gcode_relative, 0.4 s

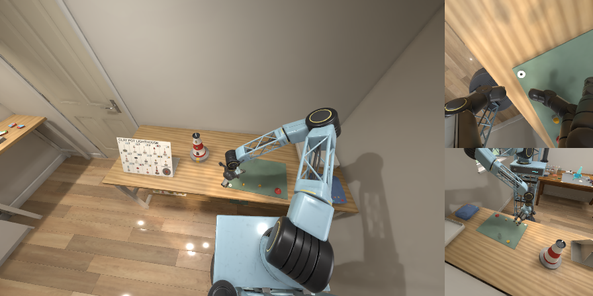R 504 163 104, 0 0 -100, 77 -64 0, 40, tips 0 -36 159, 30 124 158, 0 28 160, -30 124 157. Camera 16 206 1088, 63 2 -78, 3 -100 0

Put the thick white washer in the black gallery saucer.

G91 G1 X3.0 Y-1.1 Z-16.0 A0.0 B0.0 C0.0 S36.9
M100 (thumb) 0.0 1.5 -0.7
